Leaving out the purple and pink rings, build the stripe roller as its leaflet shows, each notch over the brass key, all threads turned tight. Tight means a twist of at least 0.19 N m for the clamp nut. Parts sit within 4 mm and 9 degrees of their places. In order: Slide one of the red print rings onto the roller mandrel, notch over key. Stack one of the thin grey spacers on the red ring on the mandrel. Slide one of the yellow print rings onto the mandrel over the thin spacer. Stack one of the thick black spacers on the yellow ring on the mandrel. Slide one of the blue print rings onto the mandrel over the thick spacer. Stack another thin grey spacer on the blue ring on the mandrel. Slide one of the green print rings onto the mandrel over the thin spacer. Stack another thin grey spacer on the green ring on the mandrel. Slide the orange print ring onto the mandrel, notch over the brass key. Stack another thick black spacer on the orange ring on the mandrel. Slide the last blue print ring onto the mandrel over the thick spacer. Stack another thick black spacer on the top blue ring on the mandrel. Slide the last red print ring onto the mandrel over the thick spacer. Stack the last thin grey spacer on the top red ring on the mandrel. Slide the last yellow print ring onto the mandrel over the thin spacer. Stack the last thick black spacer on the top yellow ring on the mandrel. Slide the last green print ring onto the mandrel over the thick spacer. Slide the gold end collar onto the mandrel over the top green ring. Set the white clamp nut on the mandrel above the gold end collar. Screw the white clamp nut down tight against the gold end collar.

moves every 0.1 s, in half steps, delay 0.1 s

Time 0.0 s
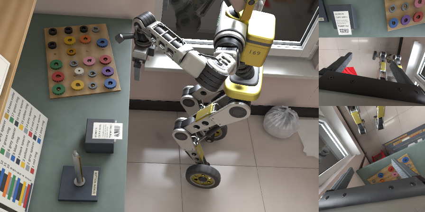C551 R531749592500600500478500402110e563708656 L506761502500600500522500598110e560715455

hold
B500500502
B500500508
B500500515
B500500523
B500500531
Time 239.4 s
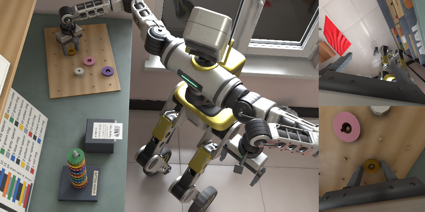C551 R423826583500600500427500432053e492759600 L585761397500600500428500569110e652731405

hold
R501500502500500500460
R501500502500500500460
R500500500500500500460
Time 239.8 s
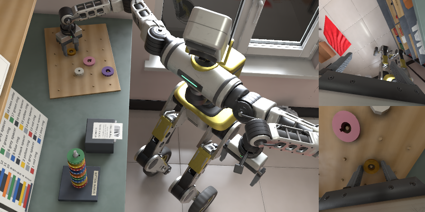C551 R423827583500600500427500432042e492759600 L585761397500600500428500569110e652731405

R500500500500500500490
R500500500500500500490
R500500500500500500490
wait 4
R501476497
R502452488500498500500
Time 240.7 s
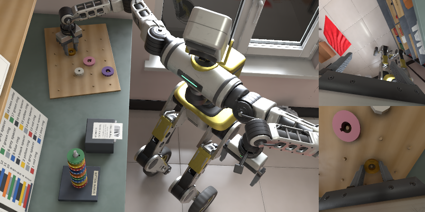C551 R423827583500600500427500432040e492759600 L585761397500600500428500569110e652731405

R507436465500494500500e505498502
R512434436500490500500
R515442413500488500500
R518456401500486500500
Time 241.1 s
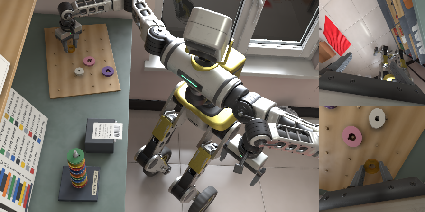C551 R425815576500600500430500429040e493758601 L585761397500600500428500569110e652731405

R519464398500486500500e468498486
R519466396497484499500e462500482
R519466396497484499500e452494475
R519466396500484500500e448490470
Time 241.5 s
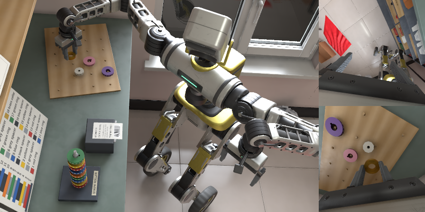C551 R429806554500600500438500422040e486757598 L585761397500600500428500569110e652731405

R519466396500486500500e443492464
R519466396500486500500
R519466396499484498500
R519466396499484498500
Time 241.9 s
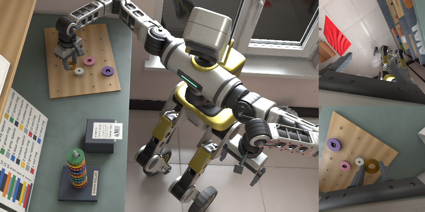C551 R433799532500600500446500416040e474755590 L585761397500600500428500569110e652731405

R519466396498484501500
R519466396498484501500
R519466398500486500500
R519466396500486500500
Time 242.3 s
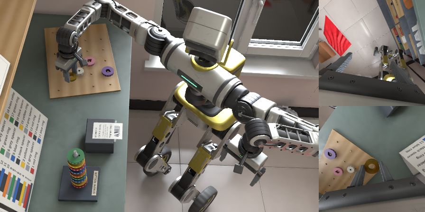C551 R437792510500600500457500410040e461751577 L585761397500600500428500569110e652731405

R519468396498484501500
R519466396497484499500
R517466397500486500500e469468409
R519466396500484500500
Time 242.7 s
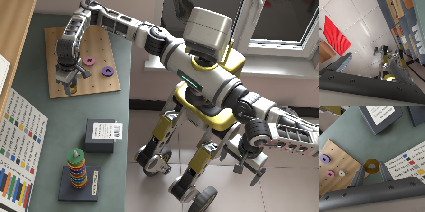C551 R441784485500600500469500405040e449744552 L585761397500600500428500569110e652731405

R519466398500484500500
R519466398498484501500
R519466396498486501500
R519466396498486501500
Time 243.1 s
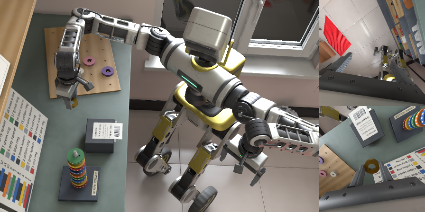C551 R445777466500600500478500402040e447739536 L585761397500600500428500569110e652731405

R519466396500484500500
R519466396500484500500
R519468396498486501500
R519472396498486501500
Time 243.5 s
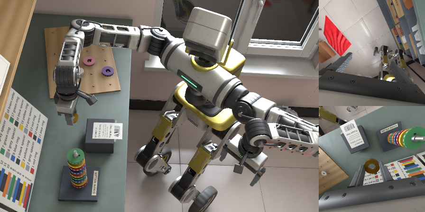C551 R449770444501600501489501401040e451734513 L585761397500600500428500569110e652731405

R516480401498486501500
R516490410498488501500
R512500427499492503500
R508504447
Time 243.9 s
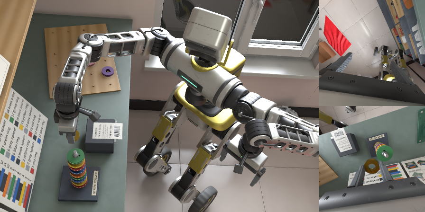C551 R453766423501600500499500400040e461731492 L585761397500600500428500569110e652731405

R504506463500498500500
R503504477
R503504486
R501502491
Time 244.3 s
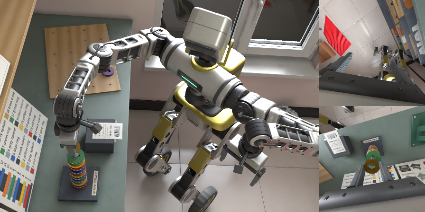C551 R455767414501600500501500400040e469731482 L585761397500600500428500569110e652731405

hold
hold
hold
hold
R503510501498498501500
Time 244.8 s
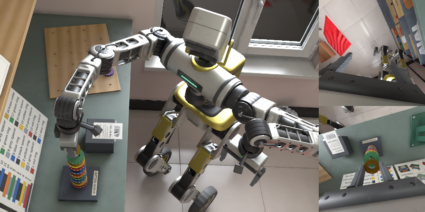C551 R455767413500600500501500400040e470731480 L585761397500600500428500569110e652731405

R507524501
R504532500
R502532499
R500528500
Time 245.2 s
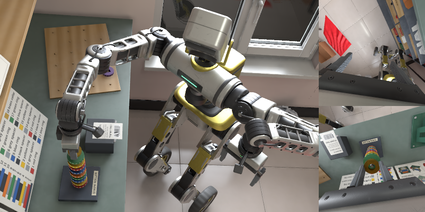C551 R456772413500600499502499400040e467734483 L585761397500600500428500569110e652731405

R500520500500500500513
R500508500
hold
hold
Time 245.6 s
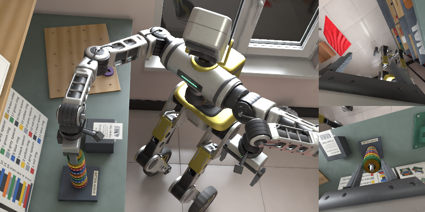C551 R456775413500600499502499400053e466736483 L585761397500600500428500569110e652731405

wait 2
R500476500503500501500
R499452503503500501497
R500442515
R496450537
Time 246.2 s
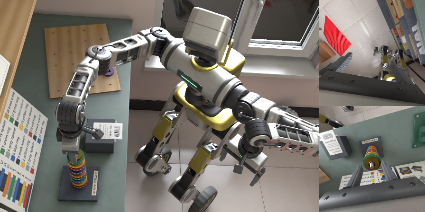C551 R456771413500600500502500400052e469733482 L585761397500600500428500569110e652731405

R490470568
R488490592e436486599
R486512604e438488614
R487528606
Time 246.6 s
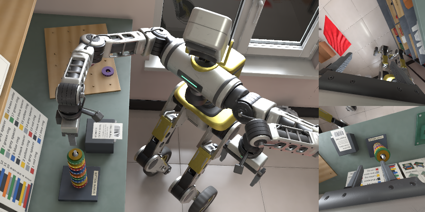C551 R453764429499600500502500400050e457728501 L585761397500600500428500569110e652731405

R488540603
R487544601
R487544601
R487544601
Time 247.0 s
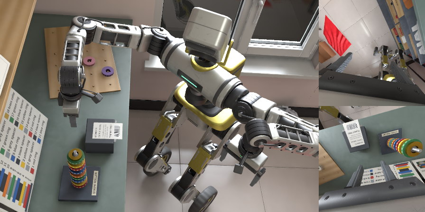C551 R451771448499600500502500400050e450732518 L585761397500600500428500569110e652731405

R486546600
R486546600
R486544600
R486544600
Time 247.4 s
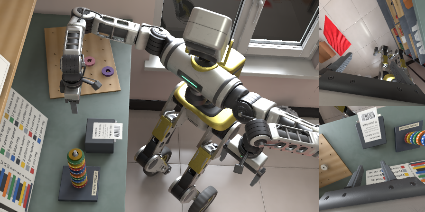C551 R448781472499600500502500400050e448741545 L585761397500600500428500569110e652731405

R488544599
R488544599
R488544599
R486544600
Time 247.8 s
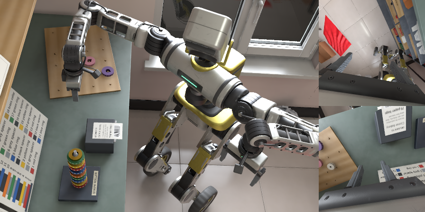C551 R445790490499600500502500400050e452746561 L585761397500600500428500569110e652731405

R486544600
R486542600
R486544600
R488544599
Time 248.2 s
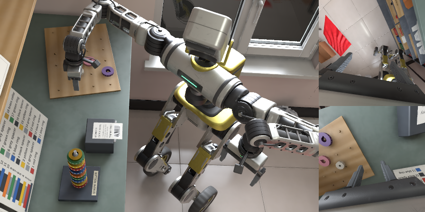C551 R442799512500600500502500400050e464752580 L585761397500600500428500569110e652731405

R486544600e571518559
R485542598e567516550
R487540591e564514542
R490536583
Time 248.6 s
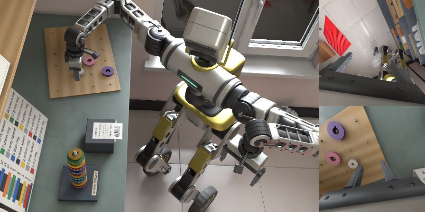C551 R439809533500600500502500400050e479755593 L585761397500600500428500569110e652731405

R492530567
R494522551
R495514533
R496508521
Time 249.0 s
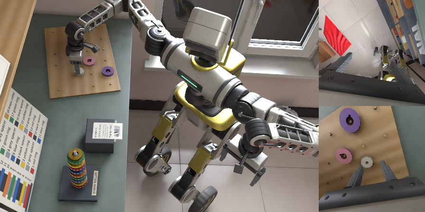C551 R437815548500600500502500400050e489756599 L585761397500600500428500569110e652731405

R497506514
R499504509
hold
R500500500
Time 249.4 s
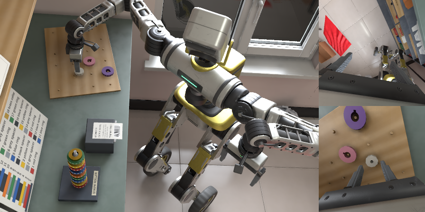C551 R437817551500600500502500400050e490756600 L585761397500600500428500569110e652731405

hold
hold
R500516500
R501530497499500498500
R501538497
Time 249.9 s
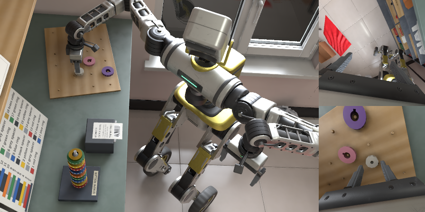C551 R437820551500600500502500400050e490756599 L585761397500600500428500569110e652731405

R499536498e497506499
R500526500
R500516500
hold
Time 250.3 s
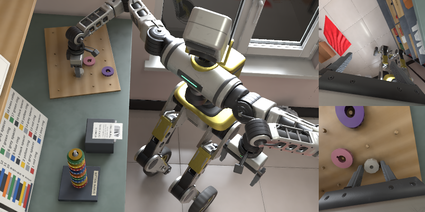C551 R437825551500600500502500400050e489757599 L585761397500600500428500569110e652731405

hold
R500500500
R500500500500500500460
R500500500500500500460
R500500500500500500460
